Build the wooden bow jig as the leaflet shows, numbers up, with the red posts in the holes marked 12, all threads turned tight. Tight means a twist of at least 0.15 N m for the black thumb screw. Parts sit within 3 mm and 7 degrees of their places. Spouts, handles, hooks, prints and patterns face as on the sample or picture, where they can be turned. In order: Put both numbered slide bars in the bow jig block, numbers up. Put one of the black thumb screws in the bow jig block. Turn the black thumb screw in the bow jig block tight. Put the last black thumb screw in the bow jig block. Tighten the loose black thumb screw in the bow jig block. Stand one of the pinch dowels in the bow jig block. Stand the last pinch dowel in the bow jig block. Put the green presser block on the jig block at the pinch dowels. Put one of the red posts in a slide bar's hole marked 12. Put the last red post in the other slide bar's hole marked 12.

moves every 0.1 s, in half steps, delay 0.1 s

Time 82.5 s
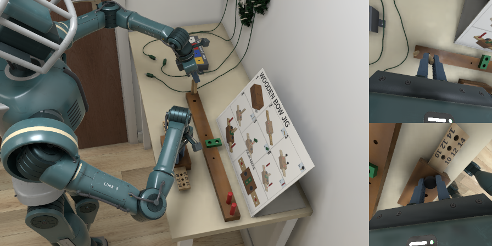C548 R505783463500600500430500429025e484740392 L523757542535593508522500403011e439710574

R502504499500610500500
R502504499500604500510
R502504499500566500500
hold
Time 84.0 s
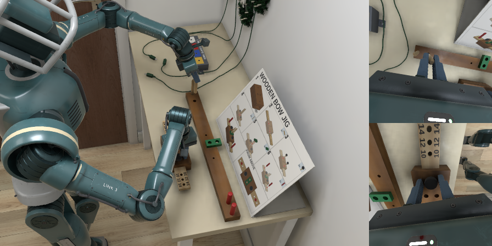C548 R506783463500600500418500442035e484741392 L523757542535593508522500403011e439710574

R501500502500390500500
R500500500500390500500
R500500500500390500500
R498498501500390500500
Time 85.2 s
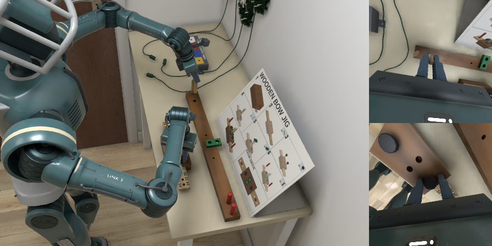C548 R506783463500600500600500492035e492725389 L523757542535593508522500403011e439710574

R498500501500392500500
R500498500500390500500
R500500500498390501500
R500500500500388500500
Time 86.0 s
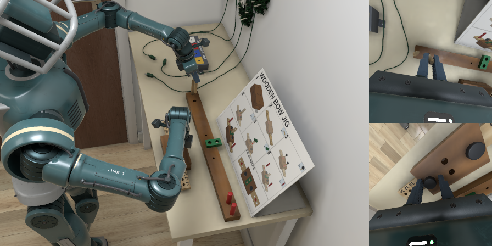C548 R506783463500600500504500600035e495717389 L523757542535593508522500403011e439710574

R500500500500388500500
R500500500499388498500
R500500500499390498500
R498500501498398501500
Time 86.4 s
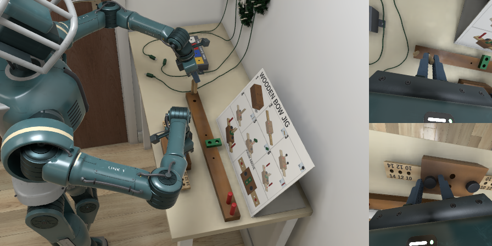C548 R505783463500600500430500571035e496714390 L523757542535593508522500403011e439710574

R501498502498434501500
hold
R500500500
R500500500500500500465
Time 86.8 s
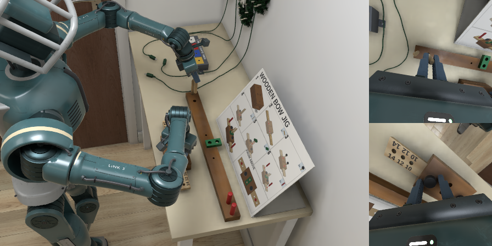C548 R506783463500600500412500548035e496713390 L523757542535593508522500403011e439710574

hold
hold
R498500501
hold
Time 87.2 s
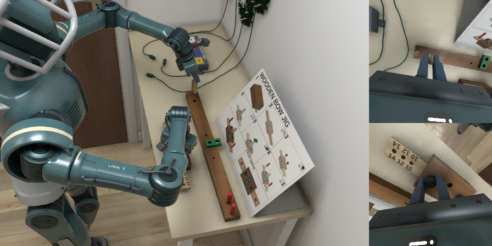C548 R506783463500600500412500548025e496713390 L524757542535593508522500403011e439710574

hold
R498500501500546500500
R498500501502590499500
R498500501502608499500
R498500501501610502500e494522496
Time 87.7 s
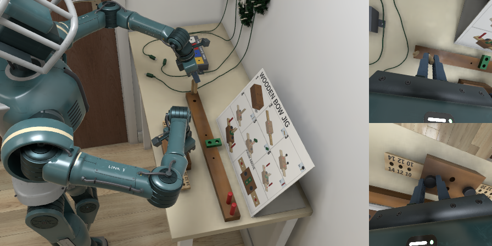C548 R506783463501600500447501585025e495715390 L524757542535593508522500403011e439710574

R498500501501610502500
R496500502502610499500
R496500502502610499500
R497500503503610501500
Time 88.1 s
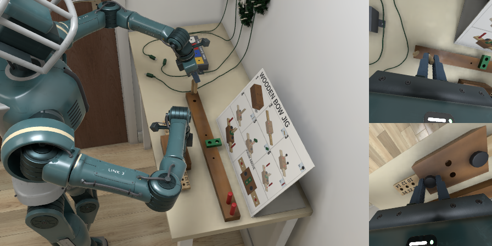C548 R506783462500600499534501594025e494719389 L524757542535593508522500403011e439710574

R497500503503610501500
R497500503503612501500
R498500505503612501500
R498500505502610499500
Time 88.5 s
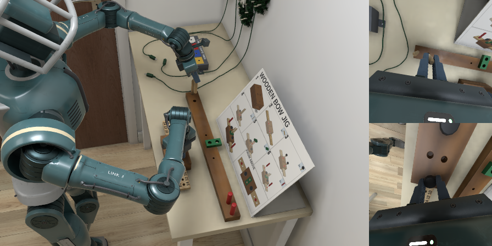C548 R506783462500600499592501540025e493722389 L523757542535593508522500403011e439710574

R498500505502612499500
R501500506504610498500
R501500506504610498500
R501500506502612499500
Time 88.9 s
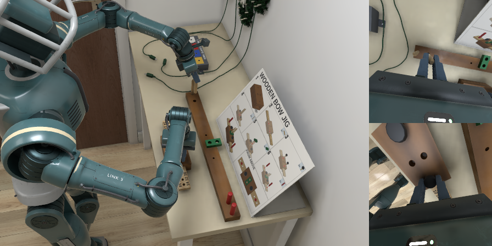C548 R505783462499600499596501472025e492726389 L523757542535593508522500403011e439710574

R502500505501610497500
R502500505501610497500
R504500505501612497500
R504500505501612497500
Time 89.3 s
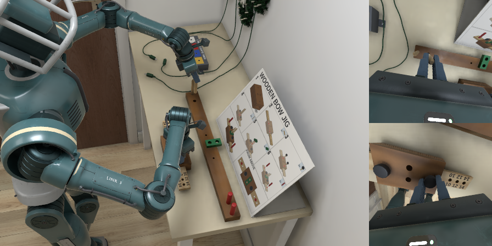C548 R505783463499600500546500411025e490731390 L523757542535593508522500403011e439710574

R503500503501610497500
R505500502499612498500
R505500502499610498500
R504500500499612498500
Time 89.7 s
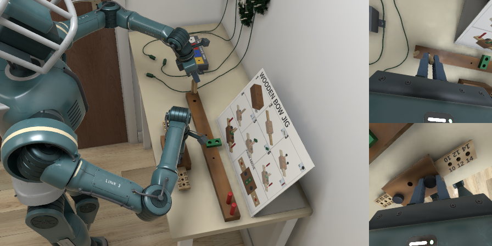C548 R505783463499600500468500405025e487735391 L523757542535593508522500403011e439710574

R504500500499612498500e481532511
R504500498499612498500
R504500498500612500500
R504500498500602500510
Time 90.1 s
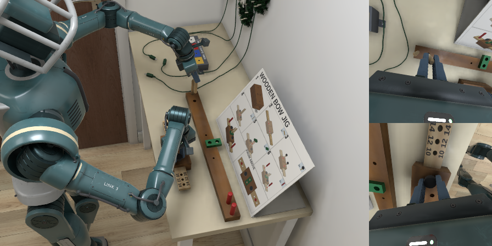C548 R505783463500600500409500458025e483742393 L523757542535593508522500403011e439710574

R503500497500566500500
R501500497498524501500
hold
hold
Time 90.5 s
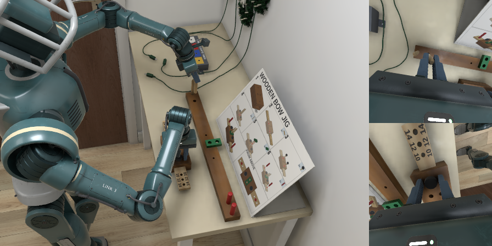C548 R505783463500600500401499486035e482744394 L523757542535593508522500403011e439710574

hold
hold
R500500500502456499500
R500500500502410499500
R502500499500392500500
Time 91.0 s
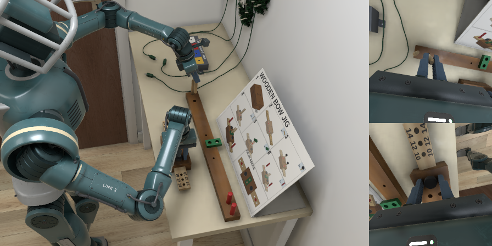C548 R505783463500600500406500465035e483742392 L523757542535593508522500403011e439710574

R501500502500390500500
R500500500500390500500
R500500500499390498500
R500500500500390500500
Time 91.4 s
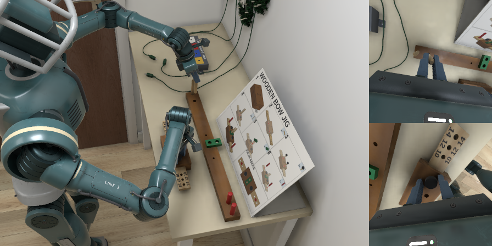C548 R506783463500600500461500408035e487735391 L523757542535593508522500403011e439710574

R498500501500392500500
R500500500500392500500
R500500500500390500500
R500500500500390500500
